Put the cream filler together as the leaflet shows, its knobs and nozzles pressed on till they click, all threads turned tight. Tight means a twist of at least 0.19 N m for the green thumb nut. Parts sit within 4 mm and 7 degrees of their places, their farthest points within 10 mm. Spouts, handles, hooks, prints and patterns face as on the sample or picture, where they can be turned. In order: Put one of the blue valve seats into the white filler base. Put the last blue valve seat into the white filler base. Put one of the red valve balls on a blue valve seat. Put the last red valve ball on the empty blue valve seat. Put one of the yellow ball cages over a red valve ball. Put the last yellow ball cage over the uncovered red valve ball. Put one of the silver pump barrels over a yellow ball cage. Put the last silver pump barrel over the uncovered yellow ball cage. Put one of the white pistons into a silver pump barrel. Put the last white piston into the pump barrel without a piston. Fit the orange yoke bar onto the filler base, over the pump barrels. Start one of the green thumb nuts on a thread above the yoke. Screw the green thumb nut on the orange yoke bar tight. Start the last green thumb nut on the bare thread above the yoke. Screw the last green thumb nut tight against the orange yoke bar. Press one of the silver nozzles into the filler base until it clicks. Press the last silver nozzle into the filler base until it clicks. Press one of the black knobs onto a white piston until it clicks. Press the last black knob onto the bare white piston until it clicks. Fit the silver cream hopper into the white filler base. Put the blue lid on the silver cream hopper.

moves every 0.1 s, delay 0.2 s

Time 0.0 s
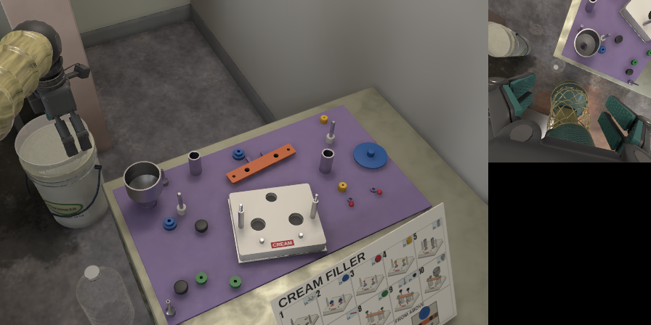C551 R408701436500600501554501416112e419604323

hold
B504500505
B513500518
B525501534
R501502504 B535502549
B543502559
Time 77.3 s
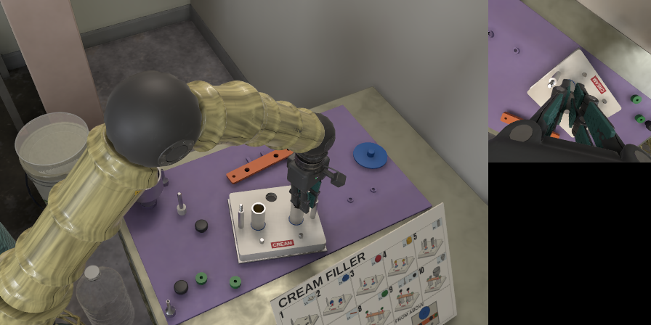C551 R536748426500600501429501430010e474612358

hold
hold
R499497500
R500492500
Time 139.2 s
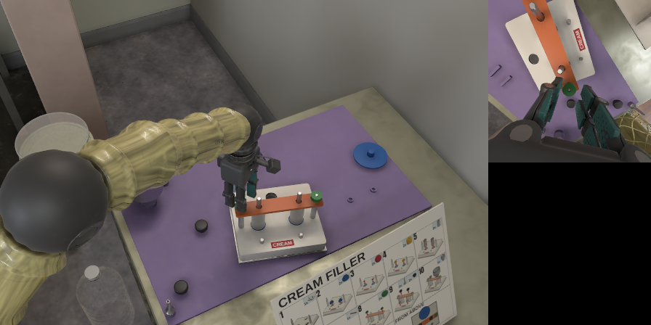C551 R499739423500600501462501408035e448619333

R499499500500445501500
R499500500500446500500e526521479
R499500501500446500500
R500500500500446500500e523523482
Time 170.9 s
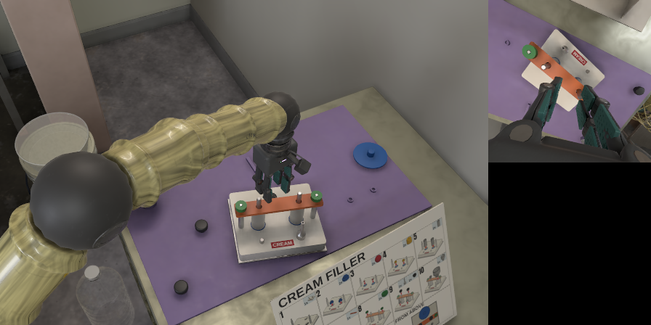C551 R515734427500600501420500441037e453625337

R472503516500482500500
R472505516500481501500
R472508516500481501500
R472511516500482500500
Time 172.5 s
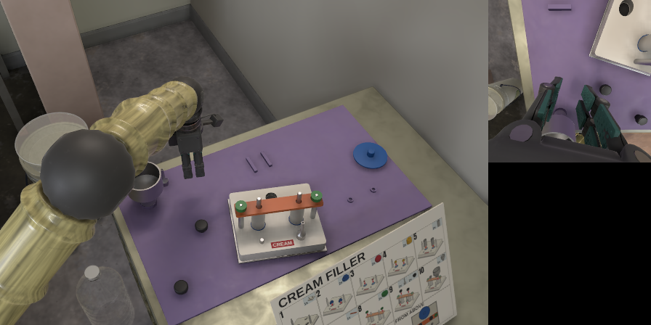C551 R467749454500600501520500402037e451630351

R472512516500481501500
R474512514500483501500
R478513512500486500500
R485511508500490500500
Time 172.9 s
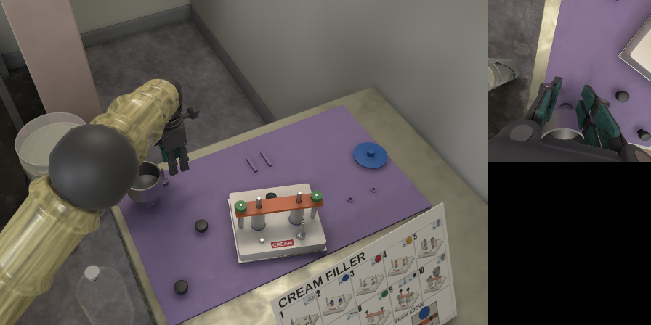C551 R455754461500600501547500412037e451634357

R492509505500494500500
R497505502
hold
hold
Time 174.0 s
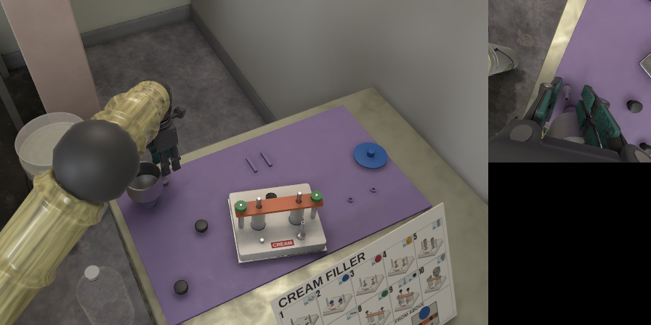C551 R450759464500600501558500419037e450637362

R499505501e504505501
R499511502
R500522502
R500528501
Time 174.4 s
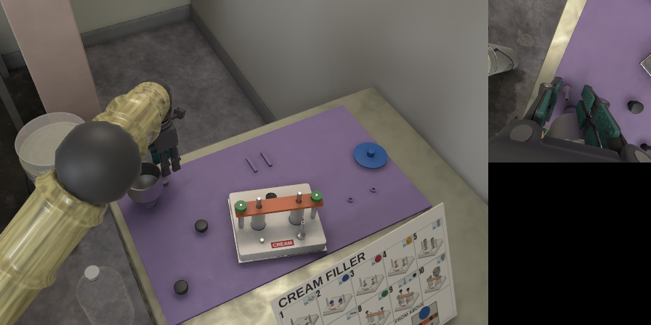C551 R450760465500600501558500418037e451638363

R499528500
R499522500
R499515500
R500509500e504506501
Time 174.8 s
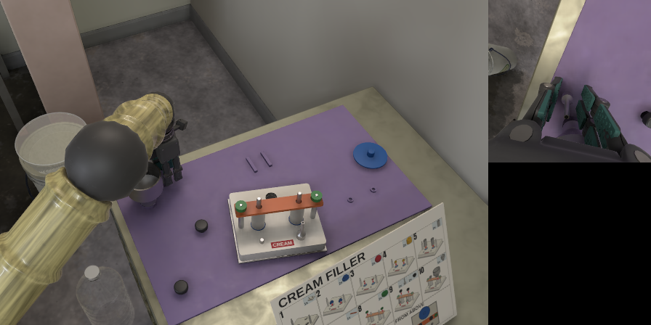C551 R450772465500600500558500418037e452643367

R500504499e505504499
R500502499e502502500
hold
R499500501500500500463
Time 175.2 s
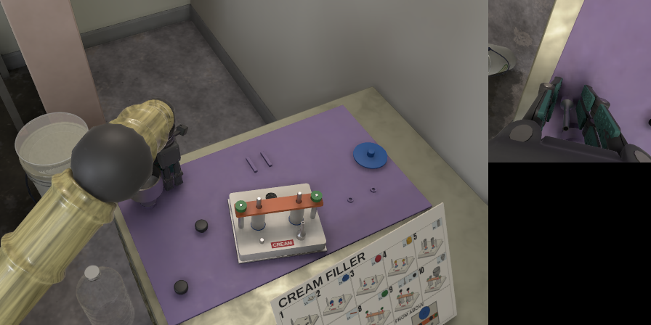C551 R450775465500600501558500418037e453645369

R500500500
hold
hold
R500499500
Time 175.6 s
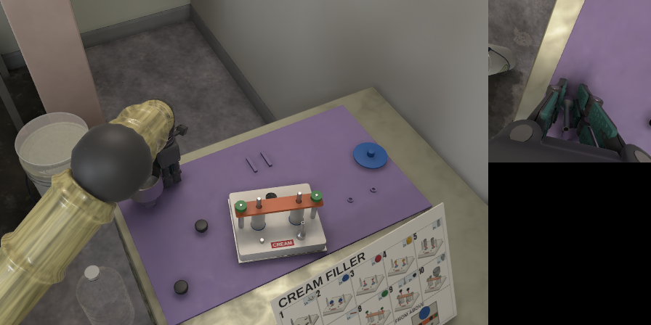C551 R450775465500600501558500418021e453645369

R501494499500501500500
R504488497500503500500
R510481491500507500500
R516476486500511500500
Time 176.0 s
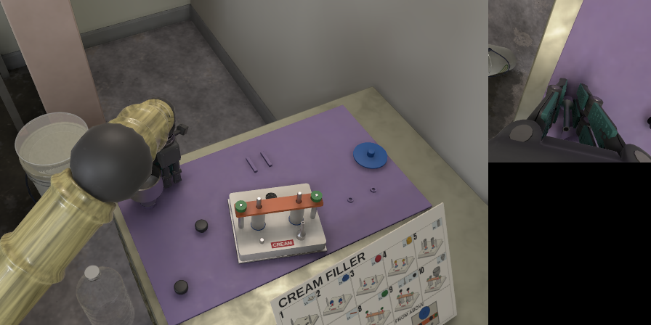C551 R450774465500600501557500418021e453645368

R521476481500515500500
R524477479500517500500e503483476
R525478478500518500500e504485475
R526479477500518500500
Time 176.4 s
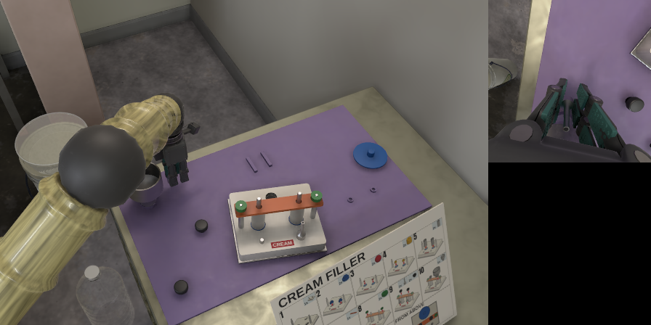C551 R458764458500600501541501409021e452638361

R525479477500518500500
R525478478499518500500
R526478478499519500500
R526479478500518500500e499488478
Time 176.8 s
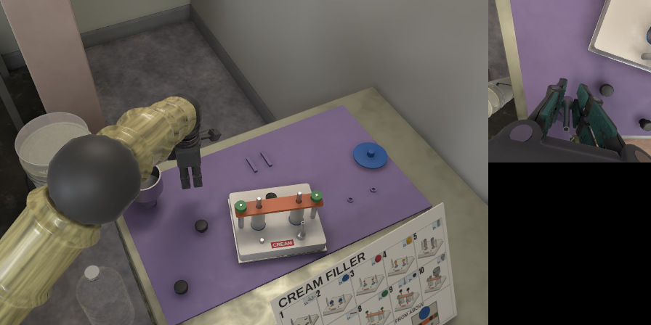C551 R469755448500600501515501401021e453631350

R525478477500518500500e500489477
R526478477500518500500e498488479
R525479478499518500500e496488482
R525480478499518500500e496490483
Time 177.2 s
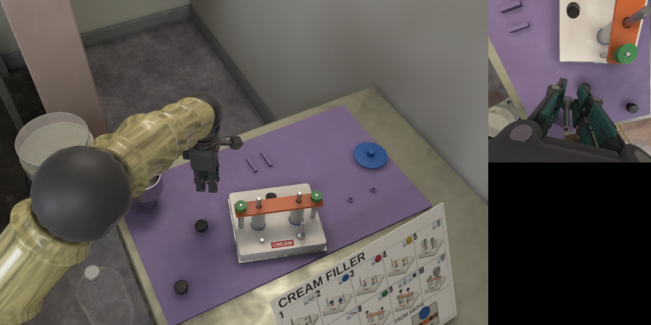C551 R480746438500600501487501401021e452625340

R525482478500518500500e496491484
R525484478500518499500e496492485
R525487478500518499500
R525490478499518500500
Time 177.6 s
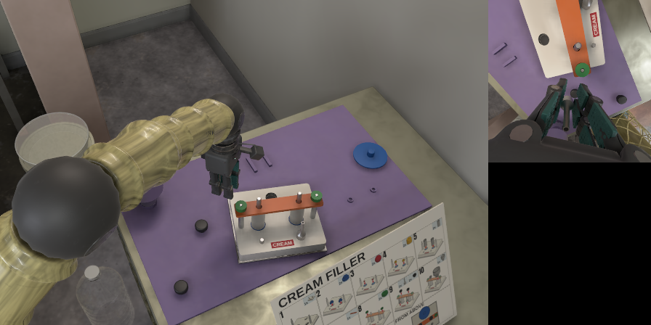C551 R491737428500600501460501408021e451621332

R526494478499518500500
R525498478500518500500e501498492
R524505479500518500500e504501493
R523514480500516500500e506504498
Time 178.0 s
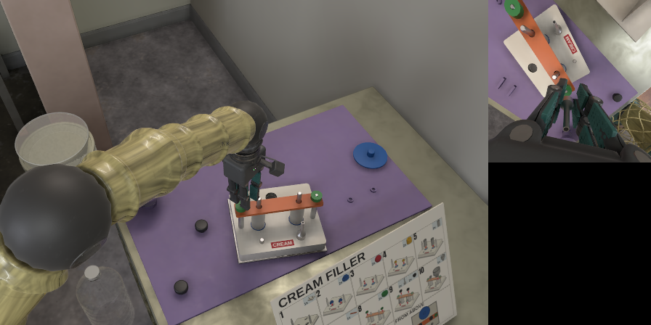C551 R502734419500600501437501422021e450618327

R520529483500514499500e509509504
R515540487500511499500e512513509
R509545491500507500500e513516512
R505544495500504500500e513517514
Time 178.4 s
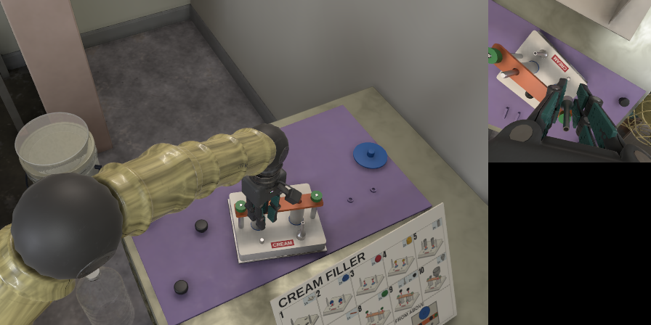C551 R512743410500600501421501439021e453620326

R502534499e510514511
R500521500e507509507
R499511500e504505504
R499505500
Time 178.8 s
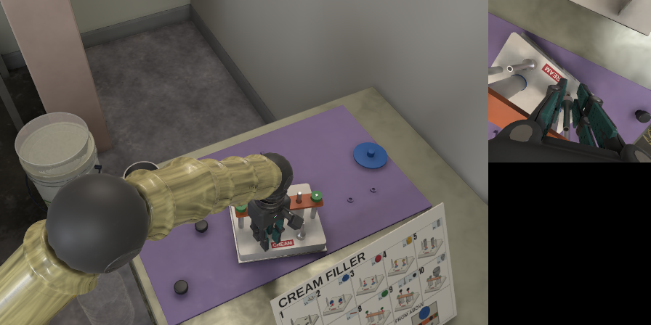C551 R514760409500600501418500443021e458627331

hold
hold
hold
hold
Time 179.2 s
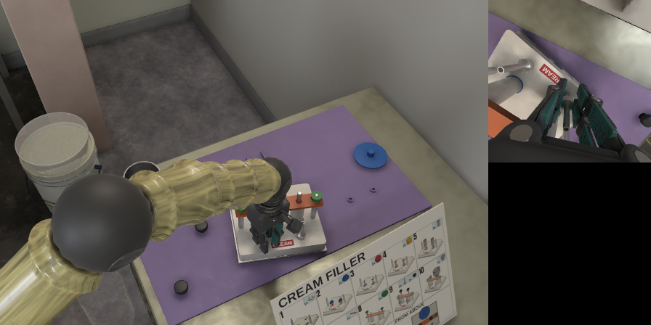C551 R514762408500600501418501443021e459629332

hold
hold
R499499500
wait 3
R500502500
R500505500
R500506500
R500506500
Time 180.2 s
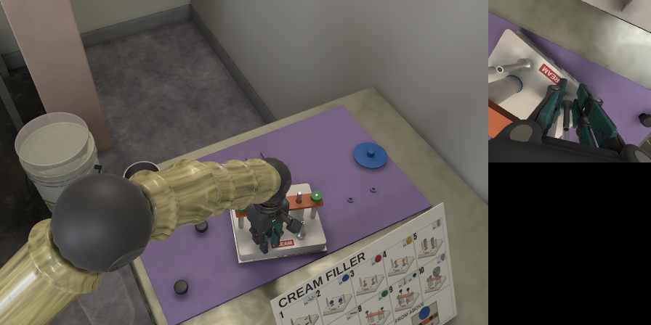C551 R514763408500600501418500443021e459629332

R499507500
R499508500
R500512500
R500516500499500500500
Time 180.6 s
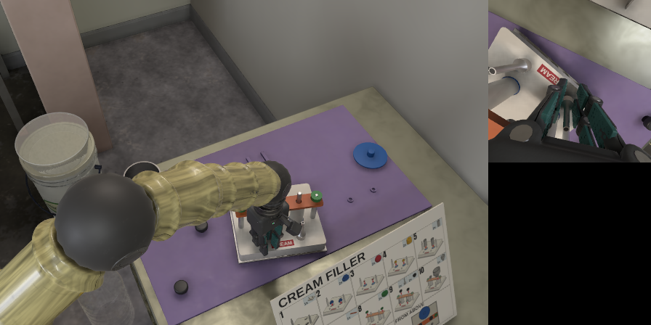C551 R514765409500600501418501443021e460630333

R500518500
R500522500
R500522500
hold
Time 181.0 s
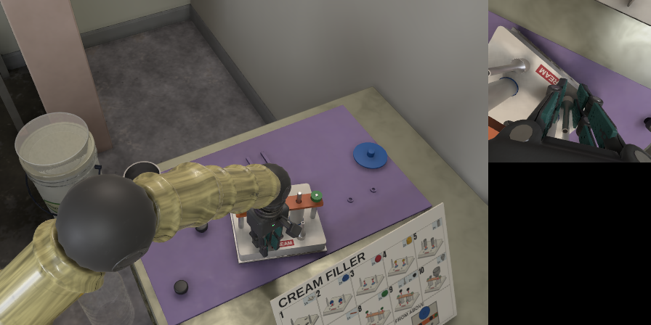C551 R514767408500600502418501443021e461631334

R501502501501500500500
hold
hold
hold
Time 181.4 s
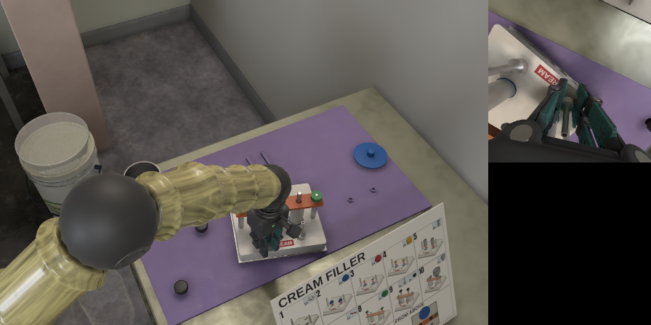C551 R514767409499600501418500443020e461631334

hold
R501501501
R500500500
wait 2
R500499499500500500500
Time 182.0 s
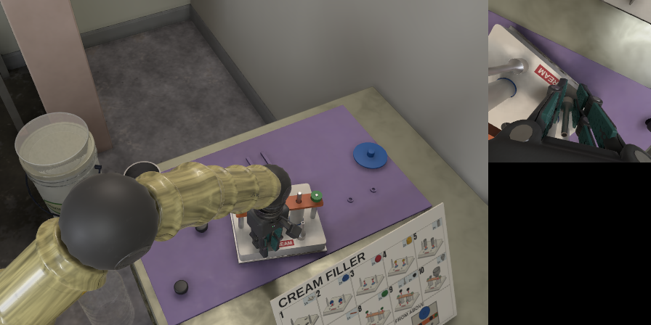C551 R514767409500600502418501443020e461631334

R500498499499500500500
hold
hold
R500499499500500500510
R500499499500500500509
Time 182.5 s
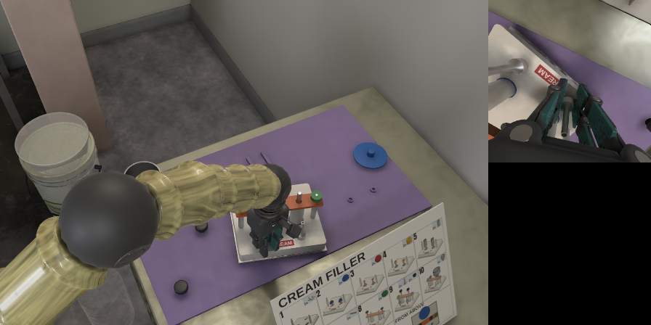C551 R514767409500600501418500443020e460631334

hold
hold
R499497501
R499491501
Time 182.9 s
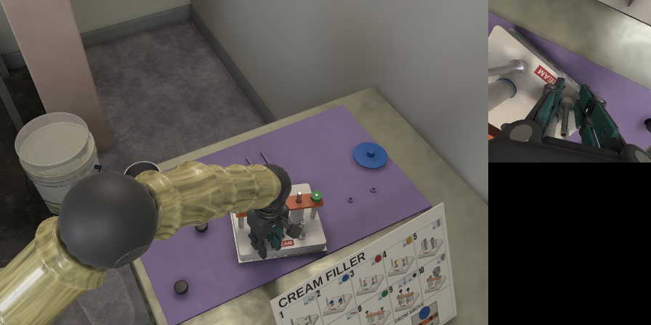C551 R514767408500600501418500443029e460631334

R499486501
R500485500
R500489500
R500494500
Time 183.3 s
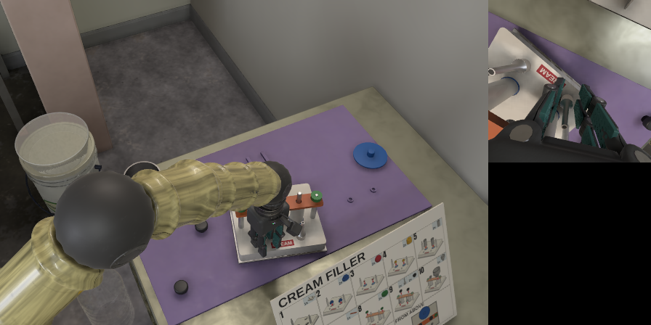C551 R514764408500600501418500443029e459629333

hold
hold
R499500500500500500484
hold
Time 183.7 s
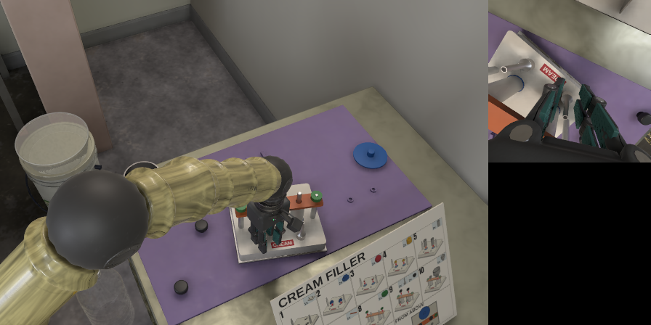C551 R514761408499600501418500443029e458628332

hold
hold
R500501500
R500504500
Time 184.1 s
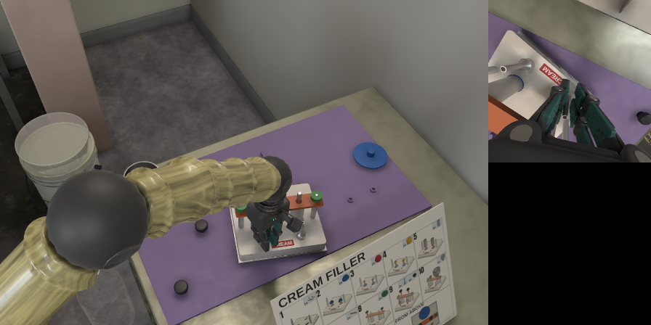C551 R514761408499600501418500443013e458628332

R500507501e504504501
R500510501e504505502
R499513500e504506504
R499519500e505508506
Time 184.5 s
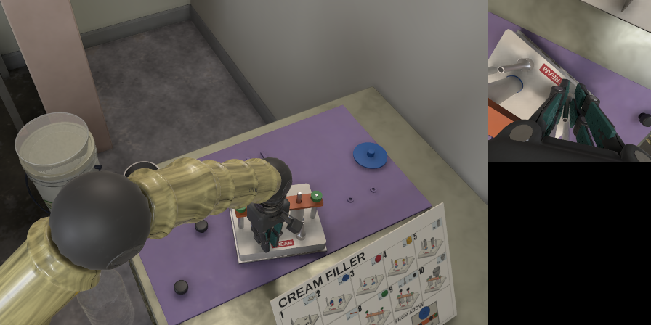C551 R514762409500600501418500443013e459628333

R500522499499500500500e505509507
R500522500
R500522500
hold
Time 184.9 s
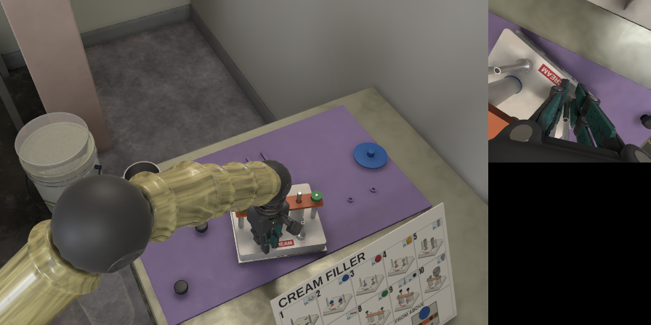C551 R514763408500600502418501443014e460629332

hold
R500515500
R500508500
R499505500
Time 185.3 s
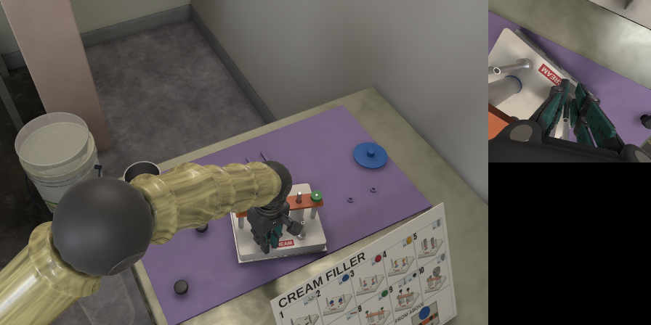C551 R514763408499600503418501443014e460630332

R499503500499500499515
hold
hold
hold
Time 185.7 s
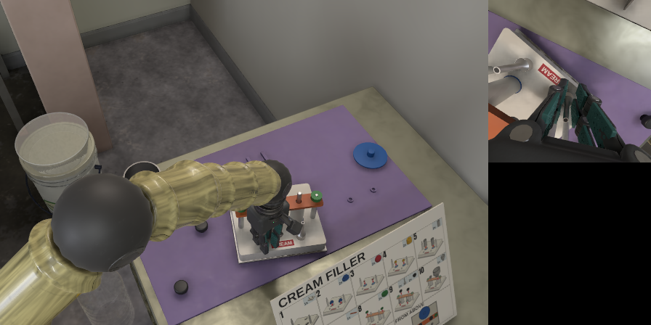C551 R514764408500600502418501443026e459629332

R500498500
R500492500
R499483500
R498469499e492487489
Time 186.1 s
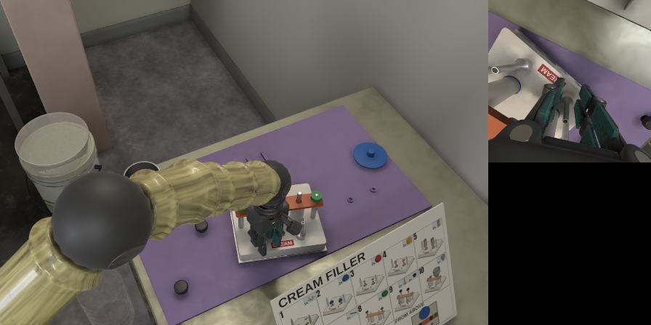C551 R514764408500600501418501443029e459629333

R494460498e488482485
R484468492e484480484
R472484487499501500519e482480486
R462501482
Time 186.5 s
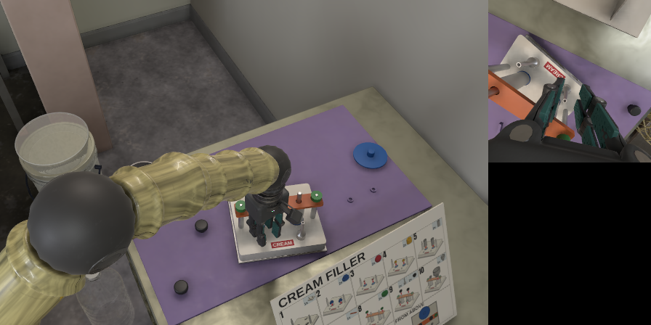C551 R512750408500600502418501443029e455623329

R456512479
R453519477500501501500
R453521477e485488496
R454522477e485489498
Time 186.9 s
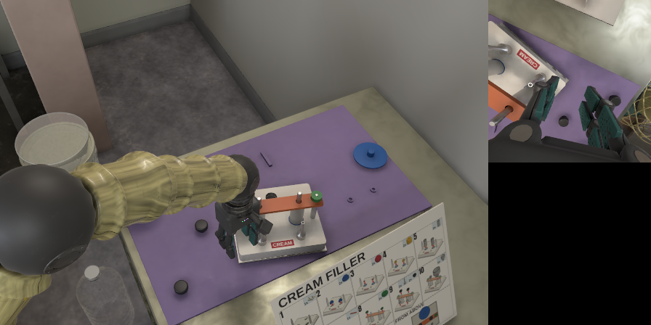C551 R495752399500600501417501444048e446615324

R455522478500501500500e485490502
R456522479e486492506
R460522481
R472519486
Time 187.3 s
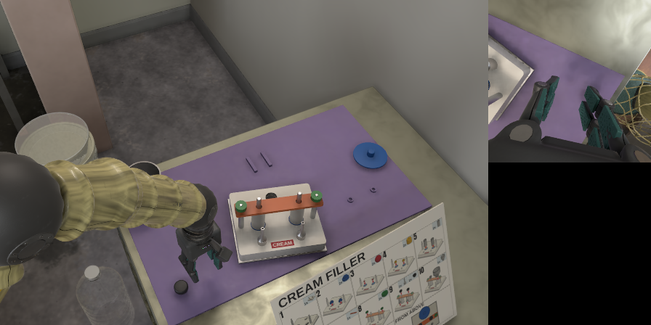C551 R475761390501600502416501445048e439609324

R484514492499501501500
R493507497
hold
hold
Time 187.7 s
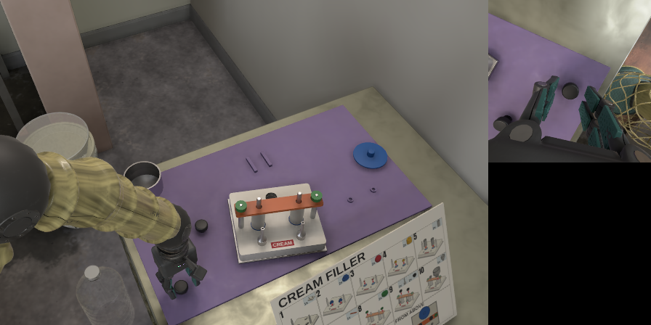C551 R464769384500600501416500446048e435608329

R500507500
R500513500
R500513500
R500509501
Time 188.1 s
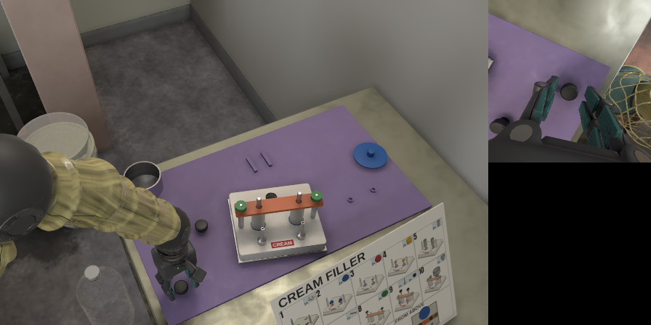C551 R464771384500600501416500446048e436609330

R500505500
R500502500
hold
R499500500500500500460
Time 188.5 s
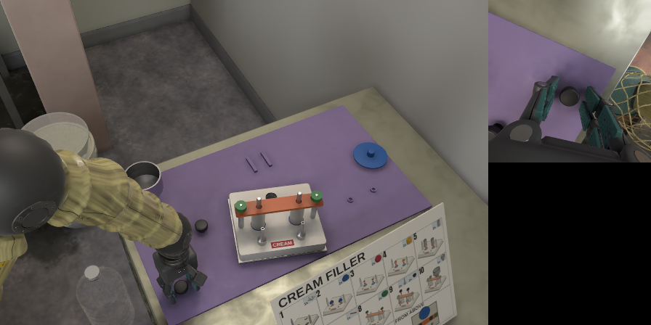C551 R464775384500600501416500446048e437611334

R500500500500500500460
R500500500500500500460
R500500500500500500490
R500498501500500500490
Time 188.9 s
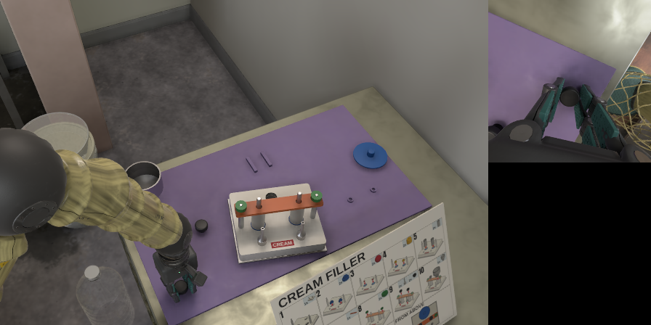C551 R464775384500600501416500446030e437611334

R502493502500499500490
R505486504e500496487
R514478509e501496482
R523471515e503497481
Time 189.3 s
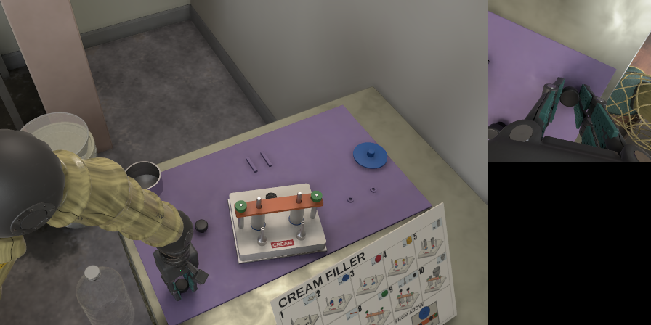C551 R465773385500600501416500445029e437610333

R531468520e506499484
R536469523e508502489
R537470524e509504493
R537470524e509505496
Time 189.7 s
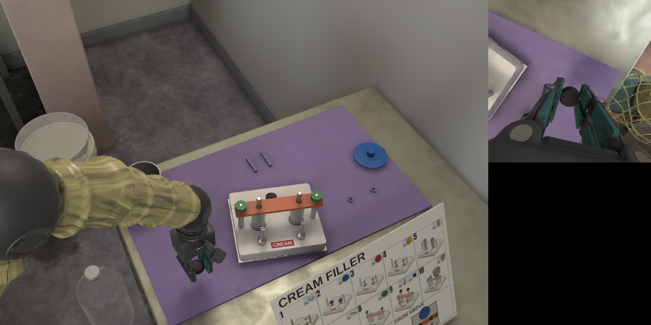C551 R476760392499600501416500445029e439609325

R536469524e509505499
R537469524501499499500e509507502
R537469524e509508504
R537471524e511510508
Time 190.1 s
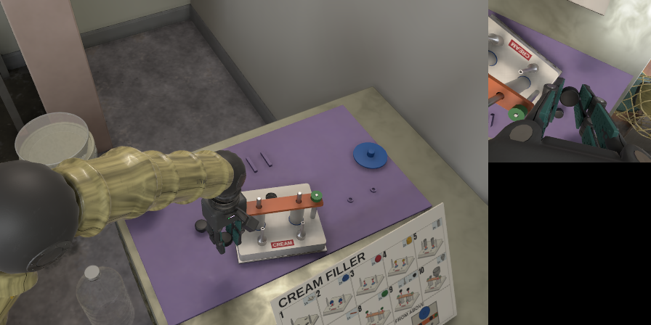C551 R492746402499600501416500445029e443612323

R539476526e513514513
R541482527e516518517
R543489528500499500500e519523522
R544494528e520526525
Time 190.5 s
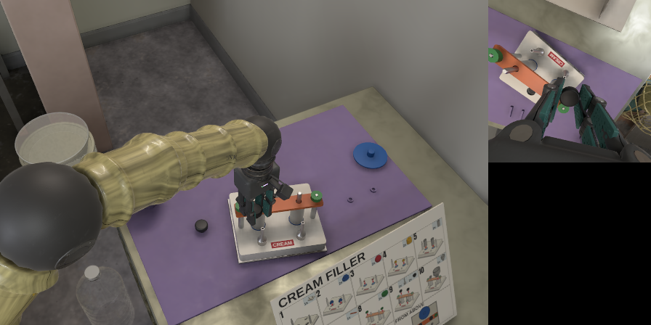C551 R509735413499600501417500444029e448616326

R542501527e520529526
R537505525e518529524
R525508517e513522517
R513508510
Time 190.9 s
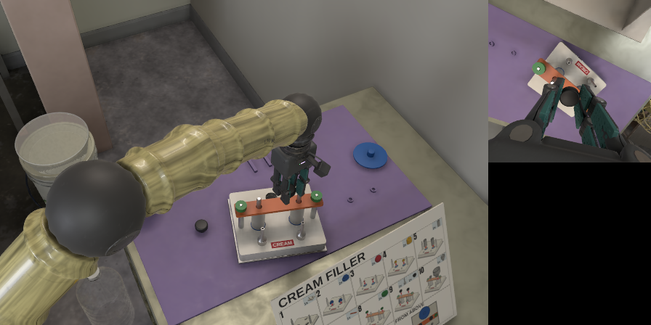C551 R528733424498600501417499444029e457628337

R504506504
R500504501500499499500
hold
hold
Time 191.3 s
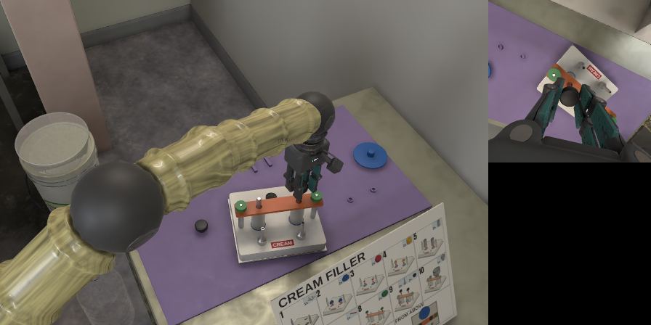C551 R534736428499600501417500444029e461635342

hold
R499502501
R499505501
R499506501
R500506500
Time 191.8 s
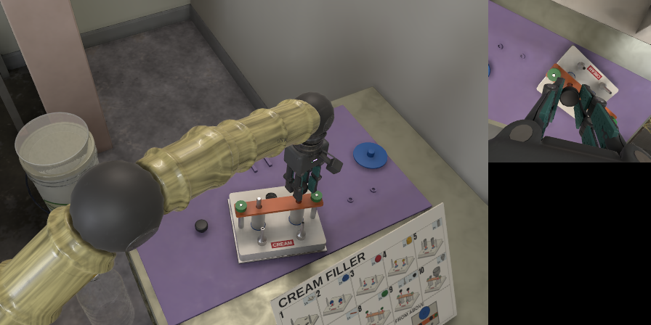C551 R534737428500600501418500443029e461635342

R500506500
R499506500
R499505500
R500503500
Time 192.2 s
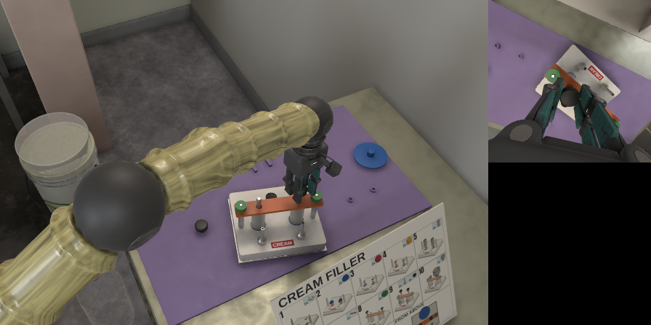C551 R534739428500600501418500443029e461636343

hold
R500501500
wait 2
R499504500
R499507500
R500511500
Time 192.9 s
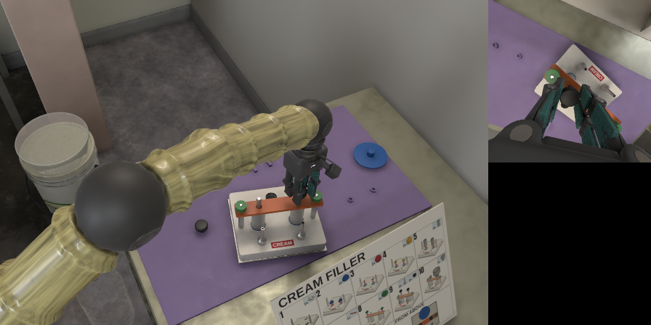C551 R534741428500600501418500443029e462636343

R500515500
R500518500
R500520500
R500520500
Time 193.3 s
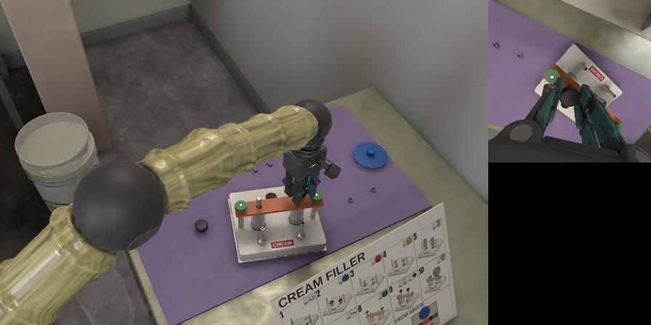C551 R533741428500600501418501443029e462636344

hold
hold
R500513500
R500507500
R500504500e503502497
